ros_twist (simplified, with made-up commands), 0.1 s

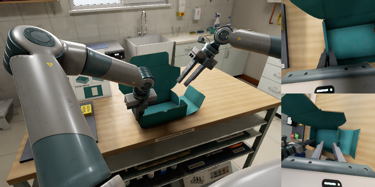R 660 -148 170, 17 55 -82, 6 -84 -54, 38. L 628 92 37, 34 3 -94, 8 -100 0, 9. Base. Camera 17 220 539, 84 -20 -51, -26 -97 -5

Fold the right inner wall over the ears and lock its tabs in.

right_twist: {linear: {x: -0.001, y: -0.263, z: -0.035}, angular: {x: 0.13, y: -0.16, z: -0.08}}
right_gripper: {position: 0.045}
left_twist: {linear: {x: 0.000, y: 0.000, z: 0.000}, angular: {x: 0.00, y: 0.00, z: 0.00}}
left_gripper: {position: 0.006}
cmd_vel: {linear: {x: 0.000, y: 0.000}, angular: {z: 0.00}}
